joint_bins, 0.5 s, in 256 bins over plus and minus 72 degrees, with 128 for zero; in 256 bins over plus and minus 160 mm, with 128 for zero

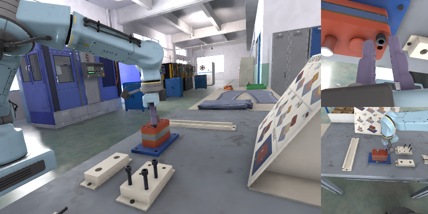R joints -77 -58 -111 88 -81 88 12, 287 -517 104, 0 0 -100, -90 -43 0, 17. Torso joints 500. Camera -171 -785 237, 87 46 -18, 45 -89 -8

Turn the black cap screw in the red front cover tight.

131 126 132 131 123 131 33 59 129
